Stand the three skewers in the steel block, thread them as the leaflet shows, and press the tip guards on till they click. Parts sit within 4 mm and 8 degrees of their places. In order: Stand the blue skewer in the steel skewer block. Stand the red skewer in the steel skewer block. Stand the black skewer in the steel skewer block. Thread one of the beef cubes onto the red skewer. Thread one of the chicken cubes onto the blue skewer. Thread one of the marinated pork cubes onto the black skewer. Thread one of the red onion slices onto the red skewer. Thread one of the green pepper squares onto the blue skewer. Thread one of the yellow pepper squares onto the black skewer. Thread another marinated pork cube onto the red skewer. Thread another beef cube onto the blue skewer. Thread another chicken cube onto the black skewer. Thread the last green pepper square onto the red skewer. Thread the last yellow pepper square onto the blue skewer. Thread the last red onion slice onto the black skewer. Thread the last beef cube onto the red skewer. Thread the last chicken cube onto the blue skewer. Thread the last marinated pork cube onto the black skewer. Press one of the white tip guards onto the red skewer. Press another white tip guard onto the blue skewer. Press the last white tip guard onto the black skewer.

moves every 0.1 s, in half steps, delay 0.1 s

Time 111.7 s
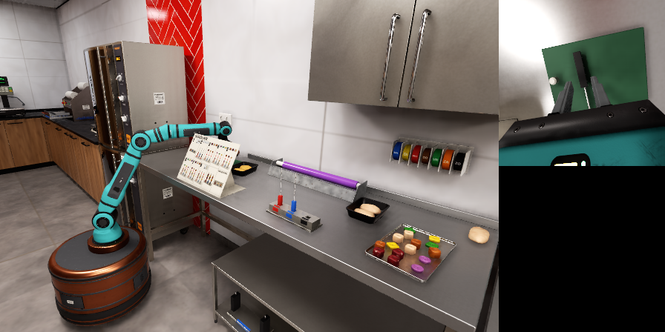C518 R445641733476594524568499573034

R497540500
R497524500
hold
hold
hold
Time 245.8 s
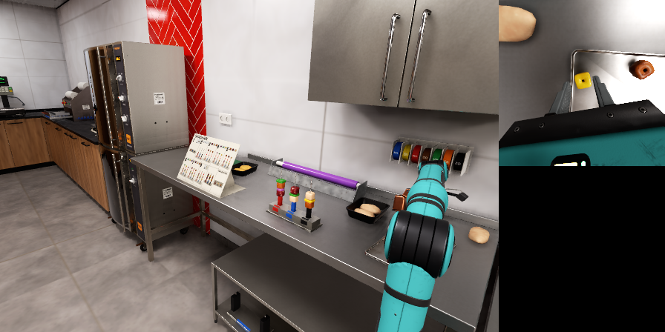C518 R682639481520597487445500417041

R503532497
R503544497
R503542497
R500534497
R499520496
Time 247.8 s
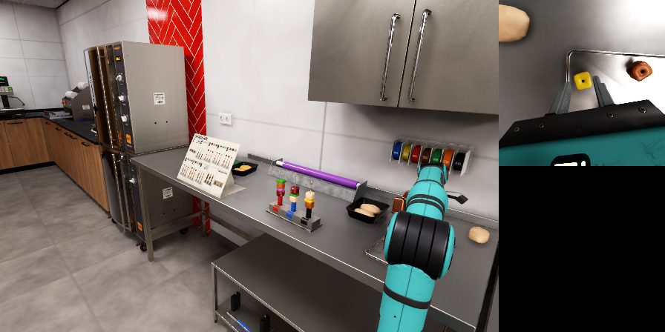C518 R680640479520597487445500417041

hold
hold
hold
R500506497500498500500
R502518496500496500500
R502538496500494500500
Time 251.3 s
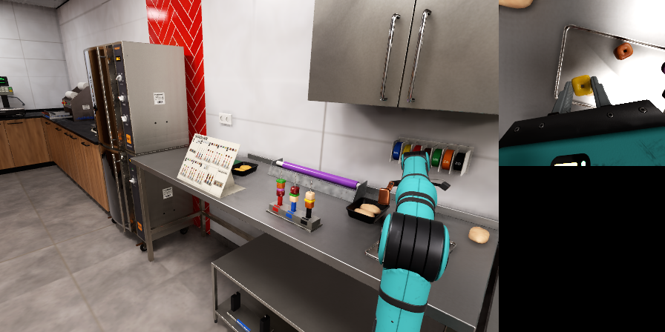C518 R660628486523597490463500407034

R324430555501450502500
R326426556501446502500
R327422558501442502500
R330416559501438502500
R331412561500436502500
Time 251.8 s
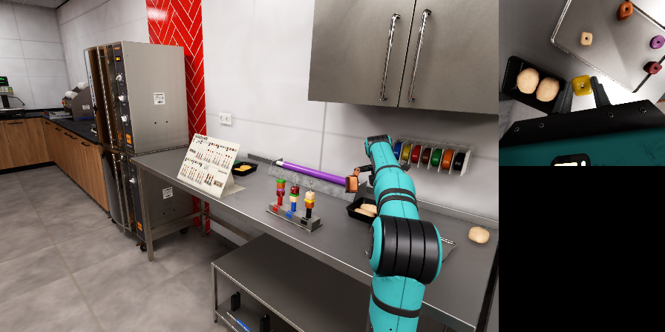C518 R628615497525597499497500400034

R333410561500434502500
R333410562502432502500
R330416562502434500500
R327422563502438500500
R323432564500444500500
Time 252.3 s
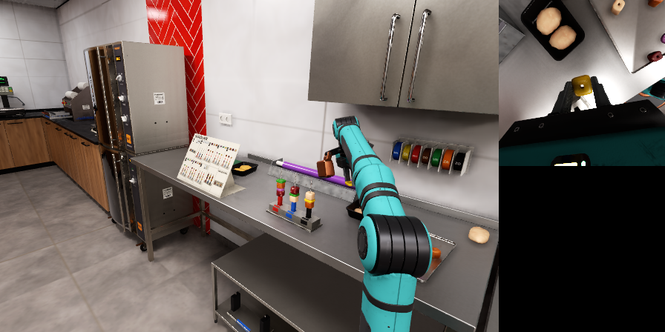C518 R596599508523597509538500407034

R320442565499450502500
R317454566499458502500
R320466563501464503500
R336480554502472501500
R360492546502478501500
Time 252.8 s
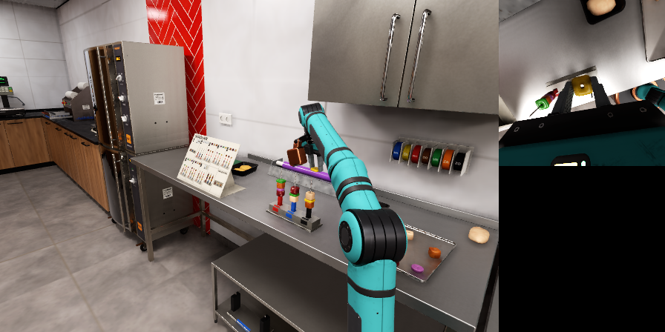C518 R564590521519597515562500421034

R401508532
R439520519
R470522508500496500500
hold
hold
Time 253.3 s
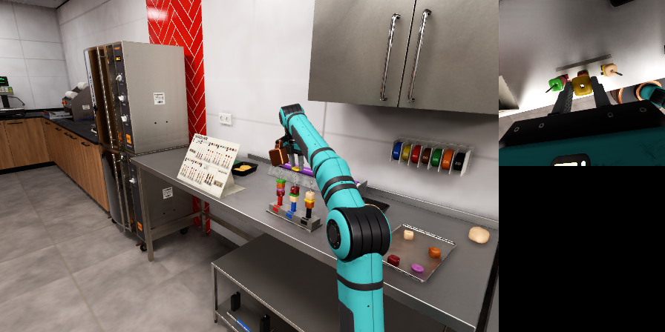C518 R551593525518597516566500425034

hold
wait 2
R500502497
R498506496
R498514496
R498524496
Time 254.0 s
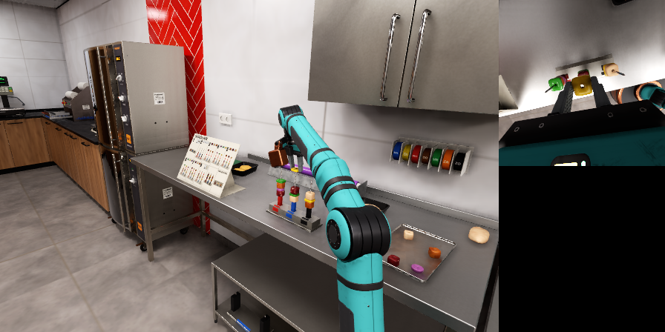C518 R551594525518597516567500425034

R500542497
R500560497
R500574497
R500576497502498501500
R499566494
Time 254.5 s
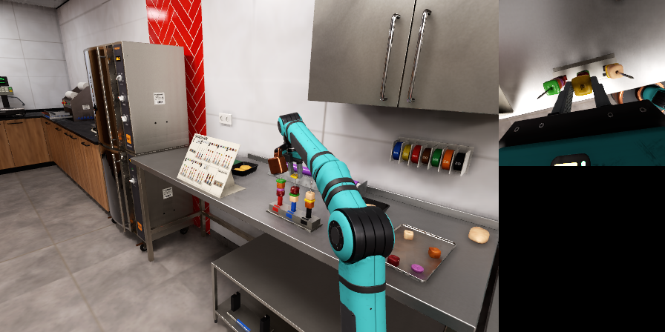C518 R550604525519597516567500425034

R499550494
hold
R500512497
hold
hold
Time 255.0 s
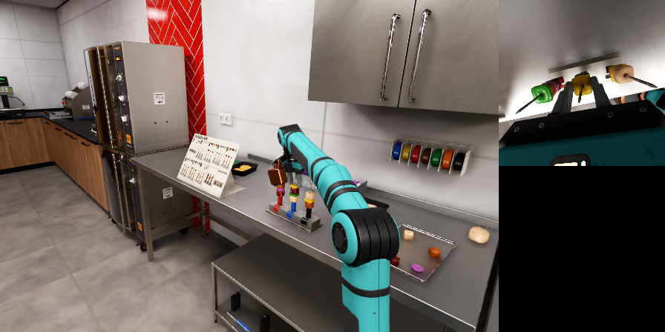C518 R550612525518597517567500426034

hold
R500496497500500500514
hold
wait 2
R493494492
R485488484
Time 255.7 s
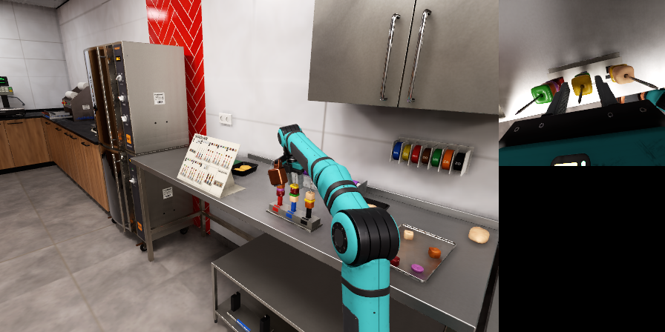C518 R551612525518597517567500426048

R477478463500502500500
R476466438500504500500
R497466410500510500500
R531474386500518500500
R572490372500526500500
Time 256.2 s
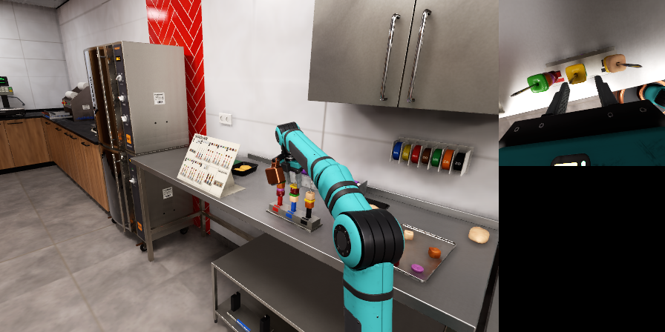C518 R548608516518597516565500424048

R603502362500532500500
R621510357500536500500
R631518356498538499500
R636522359498540499500
R640528362498542499500
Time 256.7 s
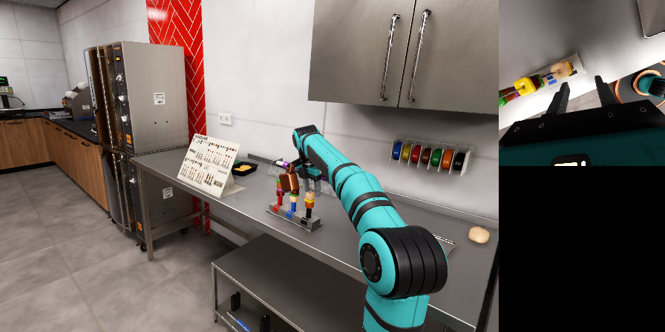C518 R568609491521597512548501412048

R643532367500544500500
R645536369500546500500
R648542375500546500500
R651546379498548500500
R651552384498550498500
